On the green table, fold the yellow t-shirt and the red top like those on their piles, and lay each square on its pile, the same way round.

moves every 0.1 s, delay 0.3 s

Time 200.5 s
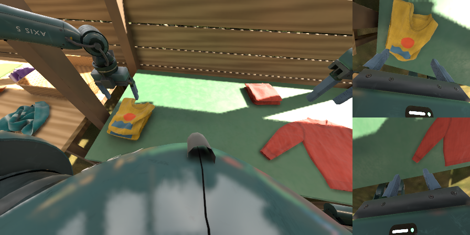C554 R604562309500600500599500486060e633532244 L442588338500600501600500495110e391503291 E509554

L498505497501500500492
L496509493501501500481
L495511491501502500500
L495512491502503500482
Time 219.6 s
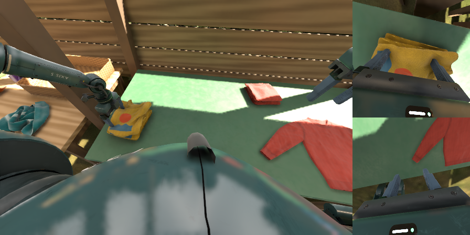C554 R604562309500600500599500486060e633531244 L422627343500600500521500598109e392518300 E509554

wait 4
L500492500
L500483500
L501478500501501500500
L501478499
L500480500500502500500
L500482500499503500500
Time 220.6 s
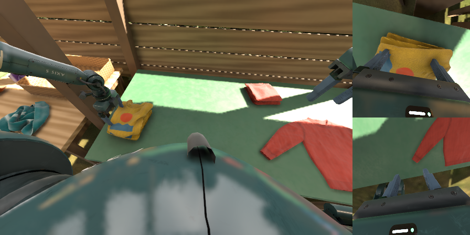C554 R604562309500600500599500486060e633531244 L422621342500600501521499598109e391514297 E509554

L501483500499507500500
L502483500500511500500
L502483500500514500500
L502482499500515500500
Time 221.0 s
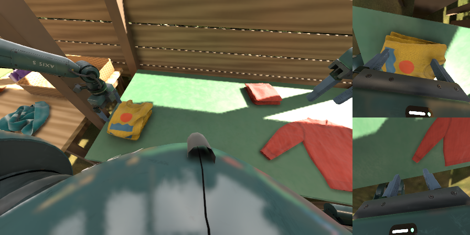C554 R604562309500600500599500486060e633531244 L422612342500600500529500596109e389511294 E509554

L504481499500516500500
L505481499500516500500
L506482498500517500500
L506482497500517500500
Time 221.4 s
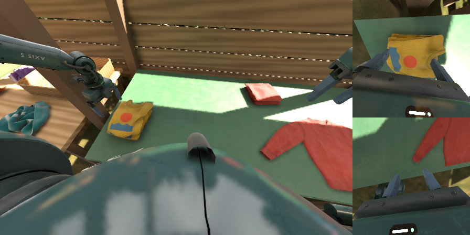C554 R604562309500600500599500486060e633531244 L423604342500600501548500588109e387508290 E509554

L507483497500517500500
L509484497500518500500
L509485497500517500500
L510487496500516500500
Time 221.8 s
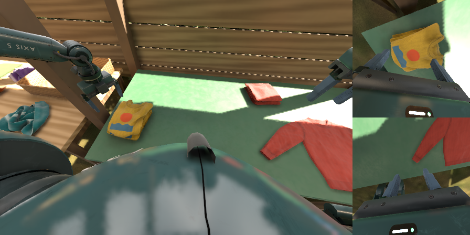C554 R604562309500600500599500486060e633531244 L426596341500600501569500572109e386506287 E509554

L510489496500516500500
L510491496499515500500
L510493495499514500500
L510494496500513500500
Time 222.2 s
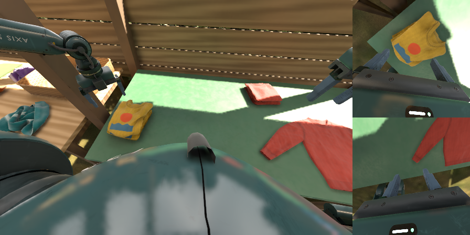C554 R604562309500600500599500486060e633531244 L430590339500600501587500550109e386504286 E509554

L509495497500512500500
L508496496500511500500
L508497496500511500500
L508498497500510500500
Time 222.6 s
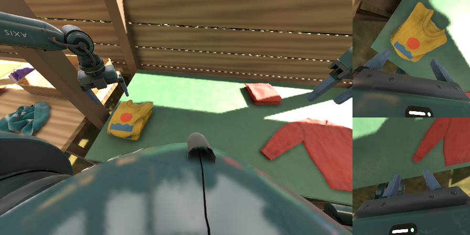C554 R604562309500600500599500486060e633531244 L435588337499600500595501532109e387503287 E509554

L508499497500509500500
L507500497500508499500
L504500498
L502500499500501500500
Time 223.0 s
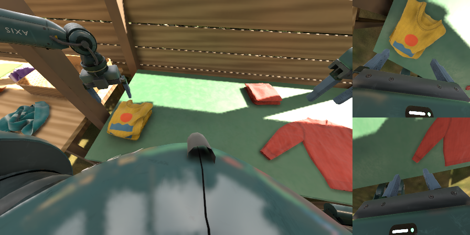C554 R604562309500600500599500486060e633531244 L438587336499600500598501519109e388502288 E509554

hold
hold
L501500500499497500500
L502500500499493499495
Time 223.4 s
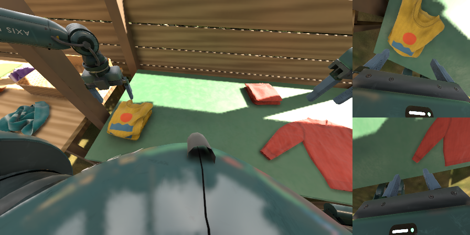C554 R604562309500600500599500486060e633531244 L439587335500600500599500515109e389502288 E509554

L503501500499492499500
L504502499499492499492
L504502499499491499500
L504503499499490499495
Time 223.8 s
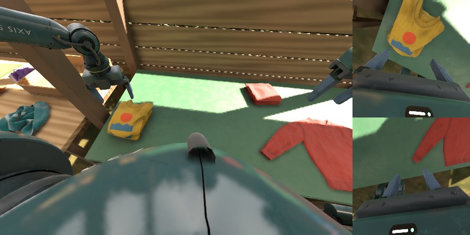C554 R604562309500600500599500486060e633531244 L440587335501600499597500524101e389502288 E509554

L505504499499489499500
L505505499498488499495
L505507499498488499500
L505508499498487499495
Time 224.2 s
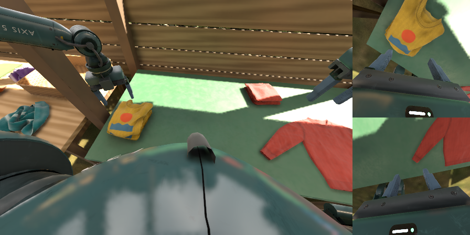C554 R604562309500600500599500486060e633531244 L442589335502600498592499539091e391501290 E509554

L505510499498486499500
L506511499499485498493
L506513499498485498500
L505514498498485499495e502506507
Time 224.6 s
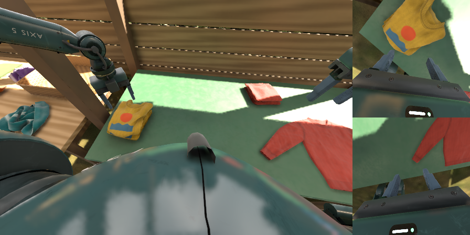C554 R604562309500600500599500486060e633531244 L444592334505600495584499555085e393501292 E509554

L505515499498484499500
L505516499498484498494
L505517499498485498500
L505517499498485499495
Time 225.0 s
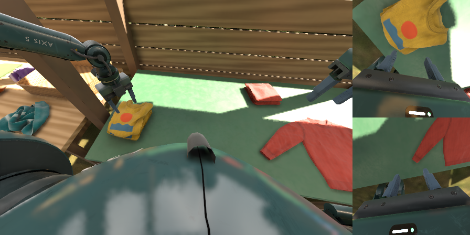C554 R604562309500600500599500486060e633532244 L447598334508600494568499573073e394504295 E509554

L505516499499486499500
L504516498499487499500
L503516498499488499500
L503517499499490499500
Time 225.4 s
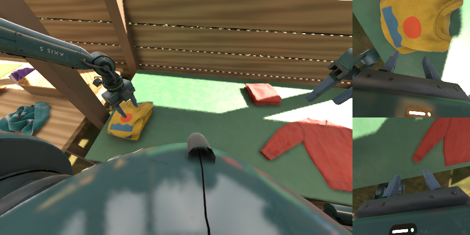C554 R604562309500600500599500486060e633532244 L449607333512599494548500588062e396506298 E509554

L503519500500493499500
L503520499500494500497
L502521499500495500497
L502521500500495500500
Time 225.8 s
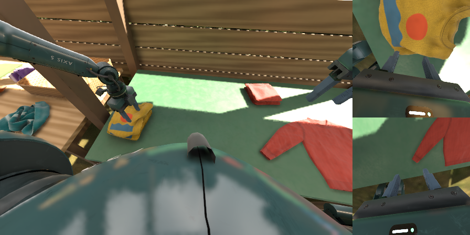C554 R604562309500600500599500486060e633532244 L450614333514599494536500593062e399509302 E509554

L502520499500495500500
L501517499500496500500
L501510500
L500503500501499500500
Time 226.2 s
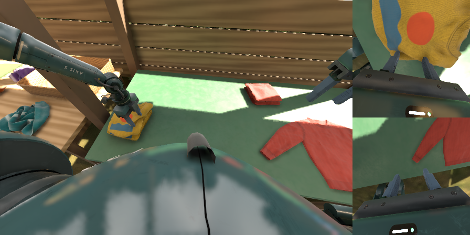C554 R604562309500600500599500486060e633532244 L452624332515599495528500596059e402512306 E509554

hold
L500500500
hold
hold
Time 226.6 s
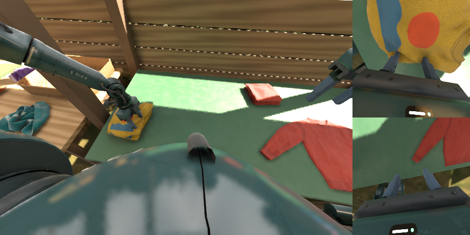C554 R604562309500600500599500486060e633532244 L452625332515599496526500597059e404513307 E509554

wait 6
L500501500
hold
L500501500
hold
L500501500
hold
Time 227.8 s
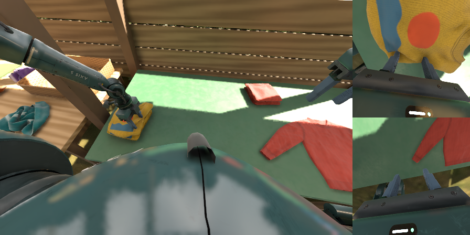C554 R604562309500600500599500486060e633532244 L452626332515599496526500597059e404514307 E509554

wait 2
L500501500
L500501499500500500508
hold
L500500498500500500510
L501500498
L501500498500500500506
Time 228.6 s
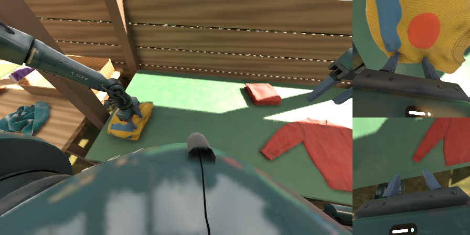C554 R604562309500600500599500486060e633532244 L452626332515599496526500597067e404514308 E509554

L500501498
L500501498500500500507
L500501498
L500501498500500500507
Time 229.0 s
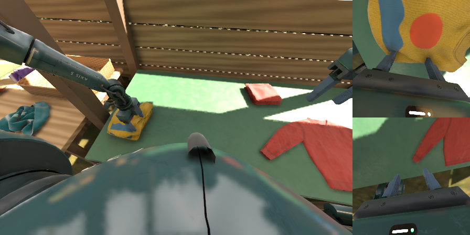C554 R604562309500600500599500486060e633532244 L452626331515599496526500597079e404513308 E509554

L500501498
L501500498500500500506
L501500497
L500501498
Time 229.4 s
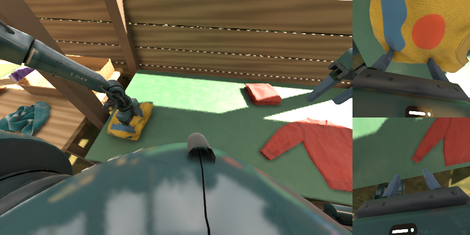C554 R604562309500600500599500486060e633532244 L452627330515599496526500597093e404513308 E509554

hold
hold
hold
L500491500
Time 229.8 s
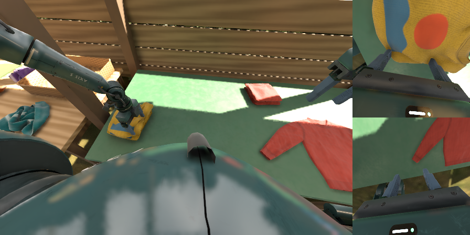C554 R604562309500600500599500486060e633532244 L452627330515599497526500597099e404513308 E509554

L500483500499500500500
L501479500
L501479500500501500500
L501480500500501500500
L500482500500503501500
